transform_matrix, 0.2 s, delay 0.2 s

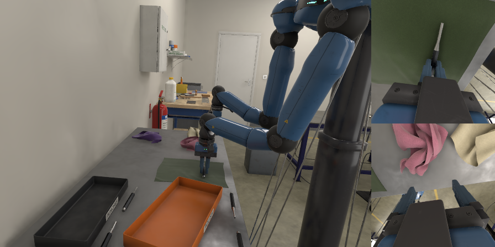R 326 -423 106, 0 0 -100, 0 -100 0, 94. L 390 -75 16, 0 0 -100, -100 3 0, 13. Base. Camera 442 892 469, 4 -97 -24, -100 -6 5
right matrix: 1.000 0.000 -0.001 0.326 0.000 -1.000 -0.001 -0.423 -0.001 0.001 -1.000 0.106; gripper: 0.094
left matrix: -0.025 -1.000 0.002 0.390 -1.000 0.025 0.001 -0.075 -0.001 -0.002 -1.000 0.016; gripper: 0.013
base: 0.000 0.000 0.000

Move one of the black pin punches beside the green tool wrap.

right matrix: 1.000 0.000 -0.001 0.326 0.000 -1.000 -0.001 -0.424 -0.001 0.001 -1.000 0.106
left matrix: -0.025 -1.000 0.001 0.387 -1.000 0.025 0.001 -0.075 -0.001 -0.001 -1.000 0.016; gripper: 0.028
